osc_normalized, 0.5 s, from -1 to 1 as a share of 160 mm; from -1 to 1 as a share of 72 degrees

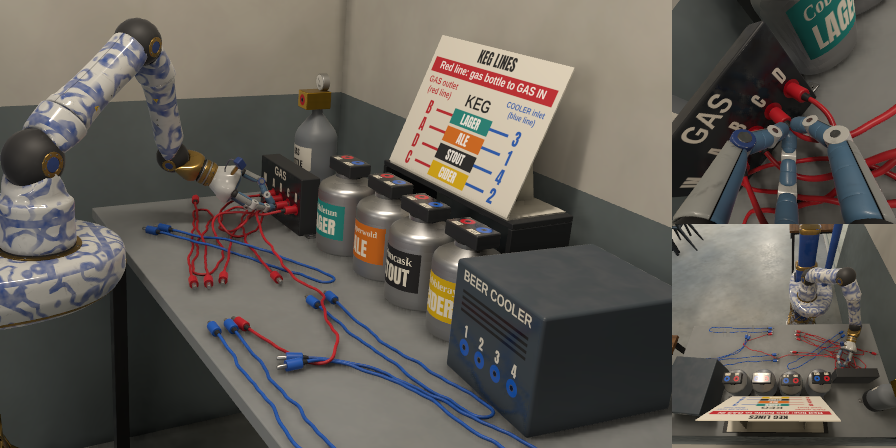R 621 190 825, 84 -32 -43, -50 -19 -84, 3, tips 0 -2 145, 14 9 148, -3 9 145. Base. Camera -203 -1610 1478, 46 82 -33, 88 -47 6

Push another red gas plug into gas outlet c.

[-0.036, -0.003, 0.017, 0.000, 0.000, 0.000, 1.00, 0.000, 0.000, 0.000, 0.000, 0.000, 0.000, 0.000, 0.000, 0.000, 0.000, 0.000, 0.000]
